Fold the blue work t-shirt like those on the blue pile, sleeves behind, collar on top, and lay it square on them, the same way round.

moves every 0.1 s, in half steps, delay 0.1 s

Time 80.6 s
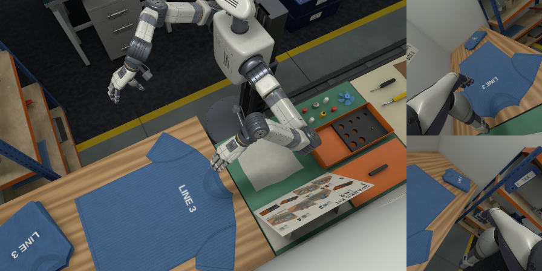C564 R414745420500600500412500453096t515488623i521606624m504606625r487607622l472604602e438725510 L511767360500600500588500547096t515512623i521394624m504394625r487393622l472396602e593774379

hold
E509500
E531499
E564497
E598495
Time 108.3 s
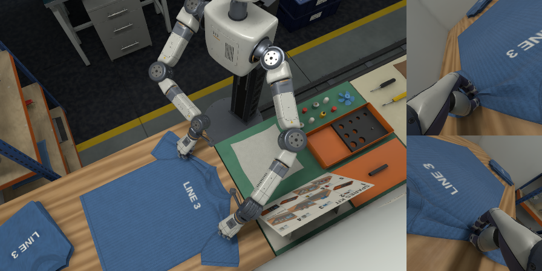C564 R467843391500600500422500438001t516543622i519559626m504558625r488554622l472555609e437784474 L513843303500600500584500555002t517457622i521439626m504441624r488446621l472444609e580774379

R500466500t503524488i501480492r500498499 L500466500498500501500
R501460502499500503500 L501458504497500503500t502476488r500501500
R504452505496500506500m501491496r500499500e489476493 L504450505496500506500i499520493e534474499
R504446505496500508500 L506446504496500508500l501501500
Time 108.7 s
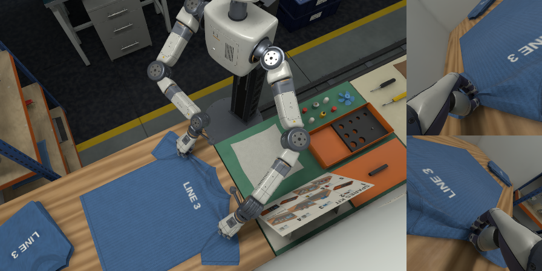C564 R467835391499600499422499438000t517544622i521560626m503558625r487553621l472554609e435780473 L513835304499600499584501554001t517457622i521439626m504442625r488446622l472444609e585770379

R504444507496500508500 L504444505496500508500m500508497
R504446505496500506500 L504446507496500508500t503475488i500520492r500501500
R502446506494500506500 L505444509496500508500i500521492l500501500
R504440511494500508500 L508440512494500508500t503475487m501509496
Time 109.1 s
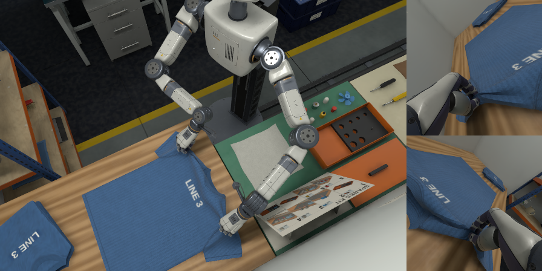C564 R467825392495600496422494438000t517544622i521560626m504558625r487552622l472554609e433777472 L513825305494600496584507554001t516457622i520440626m504442625r488447622l473445609e590766379

R508430516493500511500e491468490 L509430516493500511500t503474487r500501500l500501500
R510424518491500511500e489464491 L510426518492500513500
R508426518492502513500e492466490 L511426520492500513500
R508426518492502513500e496468489 L510426518492500513500i499522491r500501500
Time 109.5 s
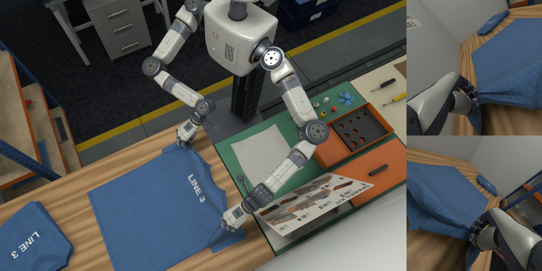C564 R468812395489599491423485438000t517544622i521560626m504559625r487552622l472554609e431771471 L515812307488599492583515554001t517456622i521439627m504442625r488448622l473446609e599761381

R508426518491500511500e496464489 L510424518494500513500l500501500
R510426518491500511500e492456490 L510426518494500513500
R508426518491500511500e493434485 L508424518492500513500
R510426518492500513500e492414484 L509426520492500513500
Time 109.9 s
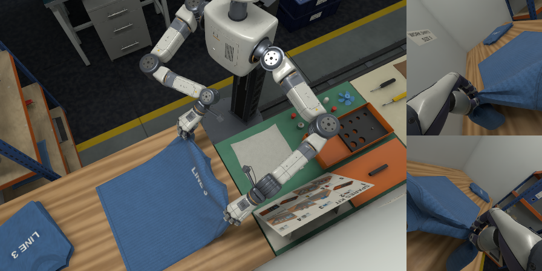C564 R469797398481597485424475440000t517544622i521560626m504559625r487552622l472554609e430764469 L516797311479597486581525553001t516456622i520439627m504442625r488449622l472447609e607755384

R509430516491500511500e499408484 L510430518494500513500
R506454511494500508500e497440492 L508454510496500508500
Re497476499
R498500501 L498500501
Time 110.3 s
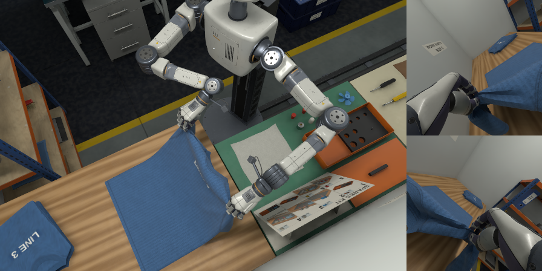C564 R471784401473594479426466442000t517544622i521560626m504559625r487552622l472554609e429748466 L518784314472594482579534552001t516456622i520439627m504442625r488449622l472447609e613750387

hold
hold
hold
hold
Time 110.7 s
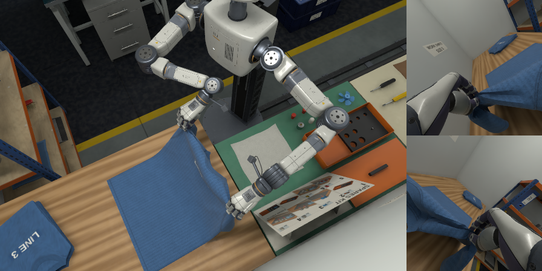C564 R471784401473594479426466442000t517544622i521560626m504559625r487552622l472554609e429748466 L517784314472594482579534552001t516456622i520439627m504442625r488449622l472447609e613750388

hold
hold
hold
hold
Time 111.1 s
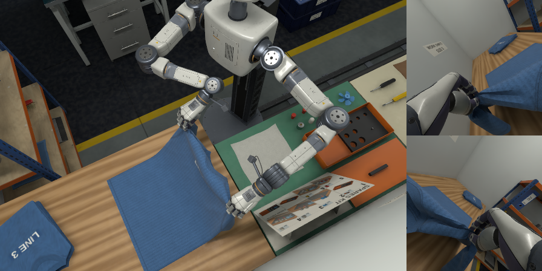C564 R471784401473594479426466442000t517544622i521560626m504559625r487552621l472554609e429748466 L518784314472594482579534552001t516456622i520439627m504442625r488449622l472447609e613750388

hold
hold
hold
hold
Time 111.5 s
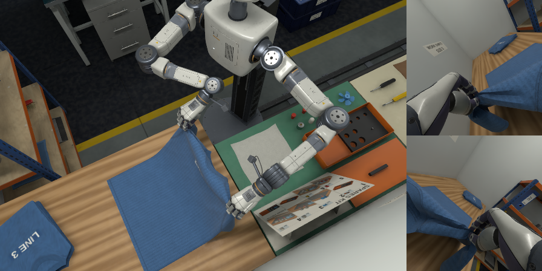C564 R471784401473594479426466442000t517544622i521560626m504559625r487552621l472554609e429748466 L518784314472594482579534552001t516456622i520439627m504442625r488449622l472447609e613750388

hold
hold
hold
hold
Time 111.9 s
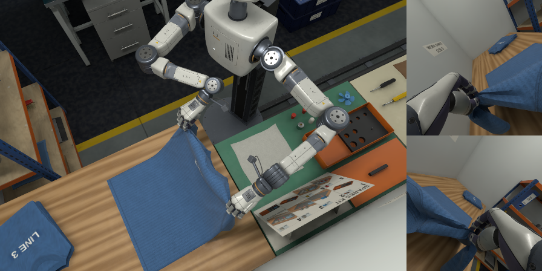C564 R471784401473594479426466442000t517544622i521560626m504559625r487552621l472554609e429748466 L518784314472594482579534552001t516456622i520439627m504442625r488449622l472447609e613750388

hold
hold
hold
hold
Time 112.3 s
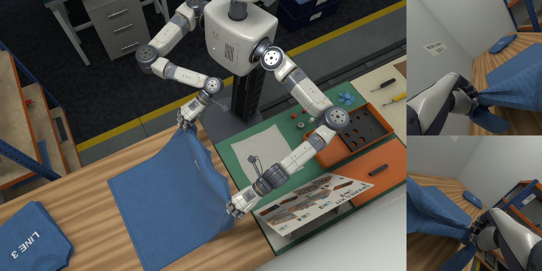C564 R471784401473594479426466442000t517544622i521560626m504559625r487552621l472554609e429748466 L518784314472594482579534552001t516456622i520439627m504442625r488449622l472447609e613750388

hold
hold
hold
hold
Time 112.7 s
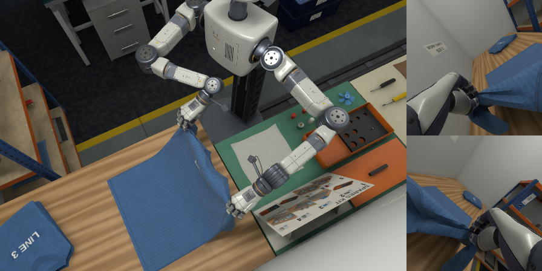C564 R471784401473594479426466442000t517544622i521560626m504559625r487552621l472554609e429748466 L518784314472594482579534552001t516456622i520439627m504442625r488449622l472447609e613750388

hold
hold
hold
hold
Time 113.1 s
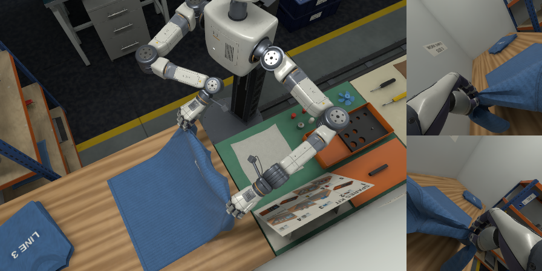C564 R471784401473594479426466442000t517544622i521560626m504559625r487552621l472554609e429748466 L518784314472594482579534552001t516456622i520439627m504442625r488449622l472447609e613750388

R503470508498496501500e494458502 L503470508499502503500
R505442515499490503500e490418508 L506442513497502503500
R507422521497488503500e486390515 L508422518497504503500
R508424523497488503500e492394520 L509422520497504503500
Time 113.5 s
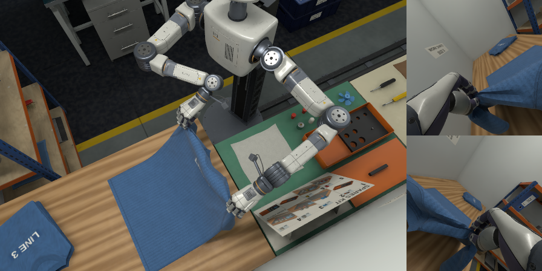C564 R471779402473594477428465440000t517544622i521560626m504559625r487552621l472554609e428741466 L518779315470594481579535550001t516456622i520439627m504442625r488449622l472447609e614748388

R507422521497488503500e494390527 L509422520499504504500
R506424519499486503500e500396532 L508424516499504504500
R508426518499488503500e502394539 L508426516499504503500
R506426519497488503500e504400545 L508424518497504503500
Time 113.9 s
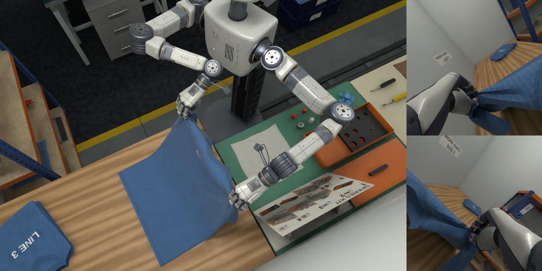C564 R473763406473592473435462434000t517544622i521560626m504559625r487552621l472554609e427719471 L519764319468593481579538548001t516456622i520439627m504442625r488449622l472447609e616745390

R507424521497488503500e502422544 L509426520497504505500
R507424521497488503500e492446540 L508426518497504505500
R506426519498488501500 L506426517499504503500
R506426517496488501500 L505426515499506503500
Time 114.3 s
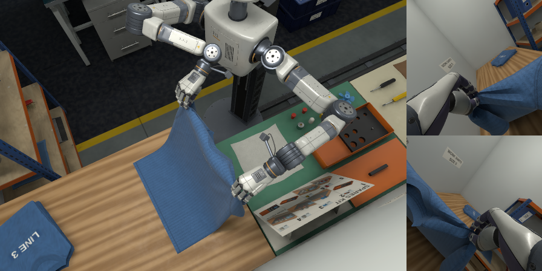C564 R474748410474591469441459430000t517544622i521560626m504559625r487552621l472554609e428703479 L521749323464591480579541545001t516456622i520439627m504442625r488449622l472447609e617744390

R506432517497490503500e498456539 L508432516499506504500
R508438516497492503500e508444544 L509438516497506505500
R510440518497494503500e509452539 L511440515497506503500
R510442518496494501500e504470530 L511442515499506503500m500510496
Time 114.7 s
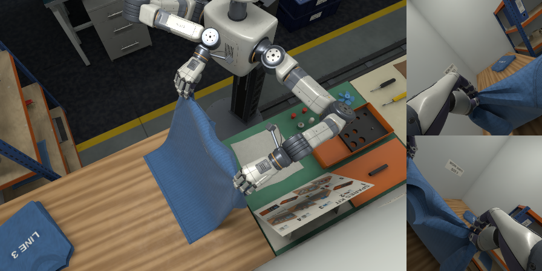C564 R475733413475590465447456427000t518544622i521560626m504558625r487552621l472554609e428693489 L522733326461590480580544541000t516456622i520439627m504442625r488449622l472447609e615743388

R507442515497494503500e502478525 L509442514499508504500
R504444513497494503500e502478525 L507444515499508504500
R507442515496494501500 L507442515497506505500i500523491
R510442518496494501500 L509442516497506503500
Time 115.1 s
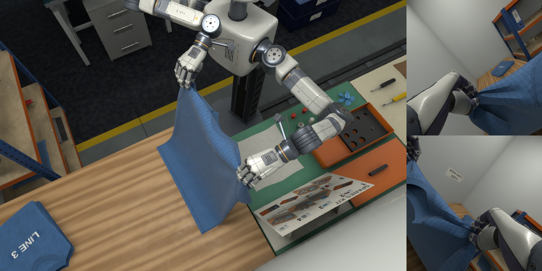C564 R477723416474589462451454426000t518544622i521560626m504558625r487552621l472554609e428689493 L524723329458589481581546537000t516456622i520439627m503442626r488449622l472447609e612742387

R510440518496494501500 L511442515499506503500
R509442516497494503500 L509442514499506503500
R507442515497494503500 L509442514499506504500
R507444515497494503500 L507444515499506504500e477482489
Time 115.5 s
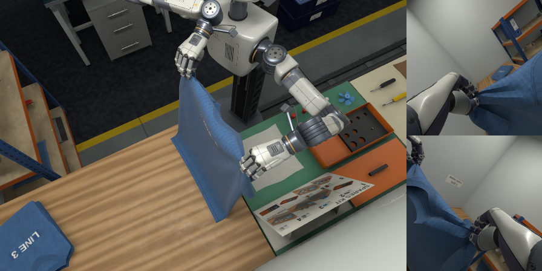C564 R479711419475588459454452425000t518544622i521560626m504558625r487552621l472554609e428686497 L526711332455588482581548533000t517456623i522439627m503443626r488449622l472447609e608741384

R506454511 L508454510499506503500
R504466505 L504466505
R503474501 L503474501
R502476499e509486508 L502476499
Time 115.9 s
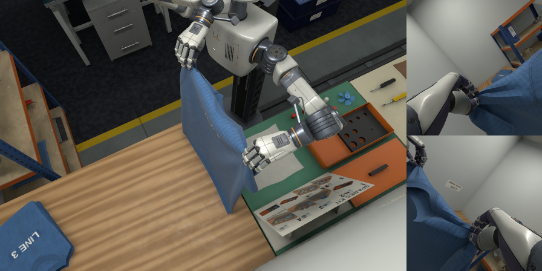C564 R480702421475587457457450425000t518545622i521560626m504558625r487552621l472554609e429684500 L527702334453587483581550530000t517456623i522439627m503443626r488449622l472447609e604738381

R503476501 L502474499
R503474503 L503474503
R503474503 L504474505
R503476501 L503478501
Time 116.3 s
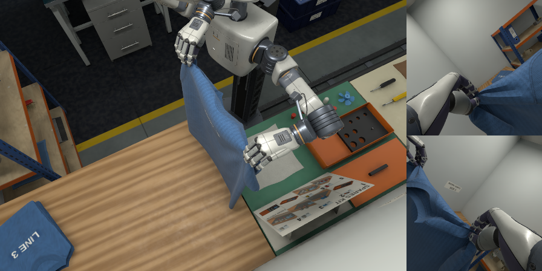C564 R481697421475587457457450425000t518545622i521560626m504558625r487552621l472554609e431681501 L527697334453587483581550530000t518456623i522439627m503443626r488449622l472447609e600736380

R502484499 L500484500
hold
hold
R501500502
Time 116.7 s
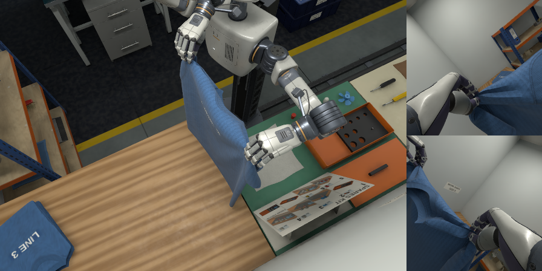C564 R481694422475587457457450425000t518545622i521560626m504558625r487552621l472554609e432680501 L528694334453587483581550530000t518456623i522439627m503443626r488449622l472447609e598734379

hold
hold
hold
R500498500 L502498499
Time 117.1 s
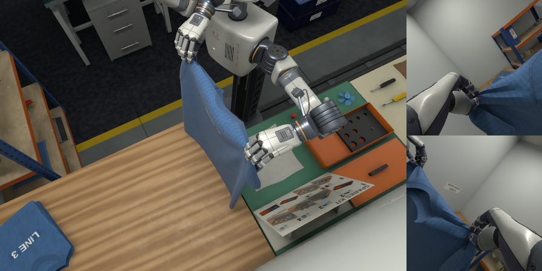C564 R481694422475587457457450425000t518545622i521560626m504558625r487552621l472554609e432680502 L528694334453587483581550530000t518456623i522439627m503443626r488449622l472447609e598734379

R500486500 L502488499
R503474501 L503474501
R503466503 L501466504
R503466503 L503466503
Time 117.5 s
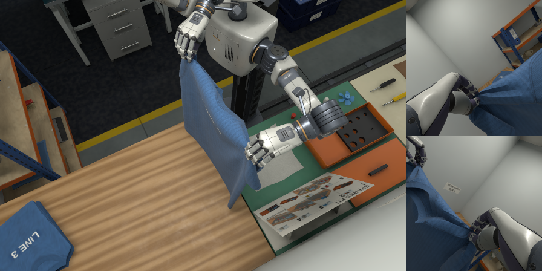C564 R481692422475587457457450425000t518545622i521560626m504558625r487552621l472554609e432680502 L528692334453587483581550530000t518456623i522439627m503443626r488449622l472447609e596733378

R503466503e516480518 L503466503
R504466501e520472529 L504466501
R503466503e519476525 L504466501
R503466503 L503466503
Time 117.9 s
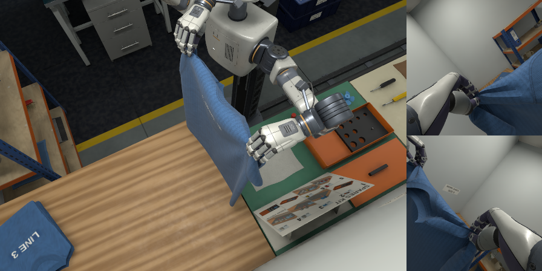C564 R482685422475587457457450425000t518545622i521560626m504558625r487552621l472554609e436676505 L529685334453587483581550530000t518456623i522439627m503443626r488449622l472447609e592728377

R503468501 L501466502
R502468499 L501466502
R503466501 L503468501
R503466503 L504470501
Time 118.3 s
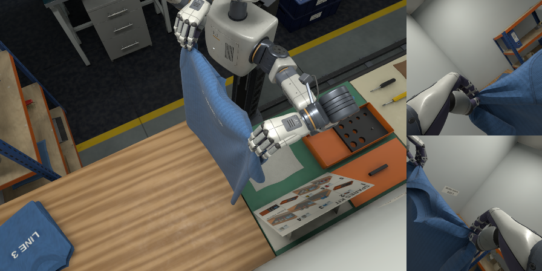C564 R482679422475587457457450425000t518545622i521560626m504558625r487552621l472554609e438674506 L529678335453587483581550530000t518456623i522439627m503443626r488449622l472447609e588722377

R503478503 L503478501
L503490501
hold
hold
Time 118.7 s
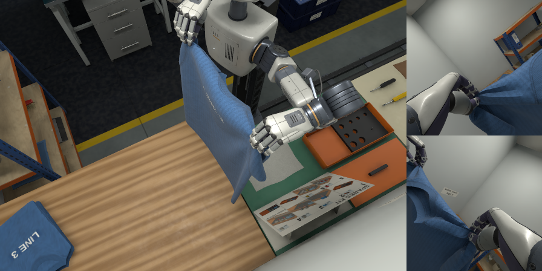C564 R483674423475587457457450425000t518545622i521560626m504558625r487552621l472554609e440673506 L530674335453587483581550530000t518456623i522439627m503443626r488449622l472447609e585718377

hold
hold
hold
hold
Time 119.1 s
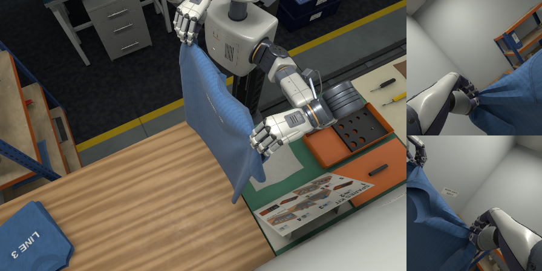C564 R483674422475587457457450425000t518545622i521560626m504558625r487552621l472554609e440673506 L530674335453587483581550530000t518456623i522439627m503443626r488449622l472447609e586719377

hold
hold
hold
hold
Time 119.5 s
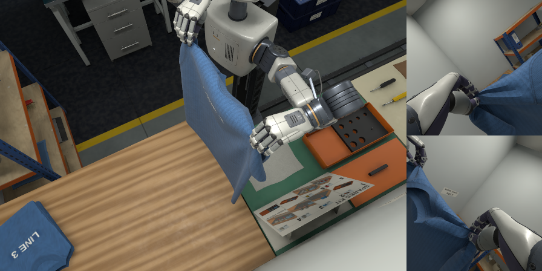C564 R483674423475587457457450425000t518545622i521560626m504558625r487552621l472554609e440673506 L530674335453587483581550530000t518456623i522439627m503443626r488449622l472447609e586719377

hold
hold
hold
hold
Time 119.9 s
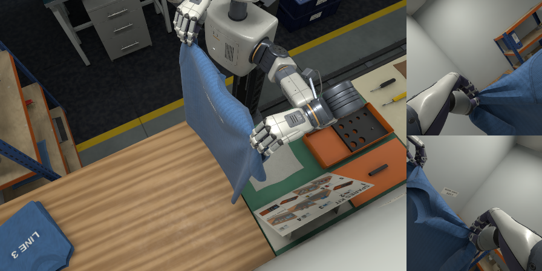C564 R483674423475587457457450425000t518545622i521560626m504558625r487552621l472554609e440673506 L530674335453587483581550530000t518456623i522439627m503443626r488449622l472447609e586719377

hold
hold
hold
hold
hold
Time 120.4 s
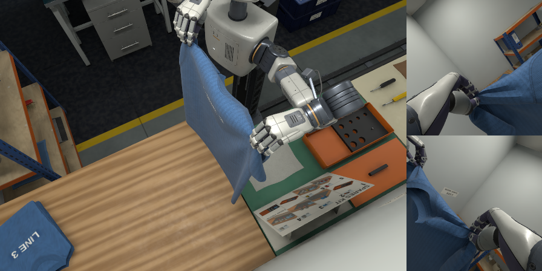C564 R483674423475587457457450425000t518545622i521560626m504558625r487552621l472554609e440673506 L530674335453587483581550530000t518456623i522439627m503443626r488449622l472447609e586719377

hold
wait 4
R503522501 L503522501
R506544504 L505544503
R508560504 L509560501
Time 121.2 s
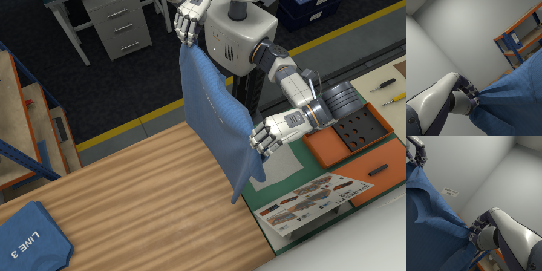C564 R483677423475587457457450425000t518545622i521560626m504558625r487552621l472554609e439673506 L530677335453587483581550530000t518456623i522439627m503443626r488449622l472447609e586720377

R508558504e487508500 L509560503
R508558504e489506499 L508558504
R506556506e491508497 L506556504
R501548502e489510493 L501546502
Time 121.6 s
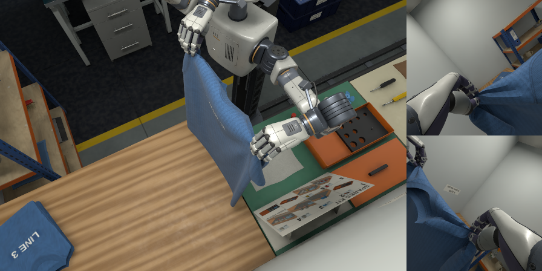C564 R485689423475587457457450425000t518545622i521560626m504558625r487552621l472554609e437675506 L531689336453587483581550530000t518456623i522439627m503443626r488449622l472447609e595730378

R492540496 L495540497
R489534493 L488536496
R487534494 L485534494
R480530492 L480530490
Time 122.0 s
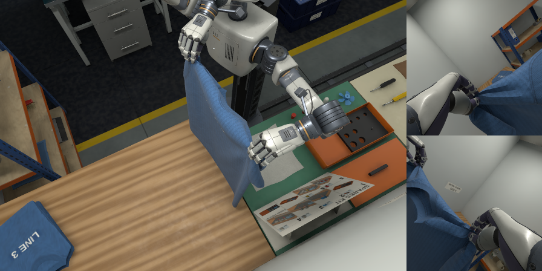C564 R483697423475587457457450425000t518545622i521560626m504558625r487552621l472554609e433678504 L530698335453587483581550530000t518456623i522439627m503443626r488449622l473447609e602737380

R473526488500502500500 L474524485
R467522483 L469522483
R467522482500504500500 L467524482
R467522482 L467524483e495502497
